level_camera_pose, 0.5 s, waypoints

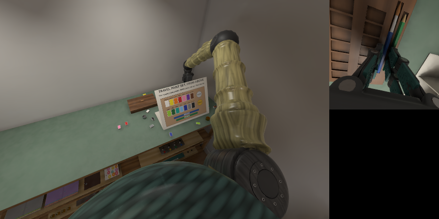R 221 688 906, 7 98 -16, 40 -18 -90, 16. Base. Head -33 48. Camera 726, 0 74 67, 100 0 0
R555672476507598484540482410016 B500500500 E500500

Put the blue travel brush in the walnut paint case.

R553667475507598483540482410044
